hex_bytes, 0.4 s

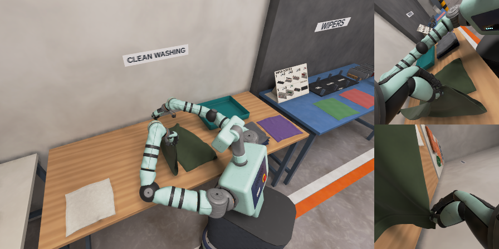R -251 889 1112, -31 88 36, -92 -18 -35, 0, tips 13 35 103, 18 47 105, 4 45 104. L -91 790 743, -1 100 0, -64 -1 -77, 0, tips 13 -36 103, 19 -46 105, 3 -46 105. Base. Camera 1064, -1 65 76, 100 2 0

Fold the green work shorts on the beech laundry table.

7D56DF80E7C08AE888FFF8008008008008008008008008008D55B47F37417BD7EDFFF800800800800800800800800800800800800
